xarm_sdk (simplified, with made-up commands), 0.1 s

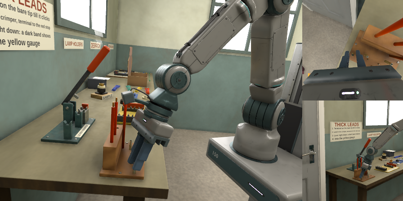R 550 89 42, 35 7 -93, 18 -98 0, 20. Base. Camera 668 482 312, -33 -91 -26, -94 32 10
arm.set_servo_cartesian([550.3, 89.2, 42.3, -179.8, -21.1, 10.5])
arm.set_gripper_position(154)
base.move(0.0, 0.0, 0.0)

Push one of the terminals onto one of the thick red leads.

arm.set_servo_cartesian([550.3, 89.3, 42.2, -179.8, -21.1, 10.4])
arm.set_gripper_position(0)
base.move(0.2, 0.0, 0.0)
